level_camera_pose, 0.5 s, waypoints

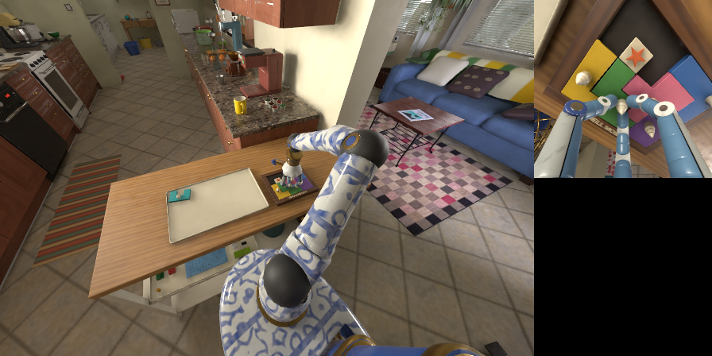R 113 673 572, -1 100 0, 81 1 58, 17, tips 0 -18 146, 13 7 147, -15 9 146. Base. Camera 713, 0 74 68, 100 0 0
R528668393499600500581501558017t500500500i500500500m500500500 B500500500

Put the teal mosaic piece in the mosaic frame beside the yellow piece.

R528666393499600500581501558029t500495500i507504500m495503500
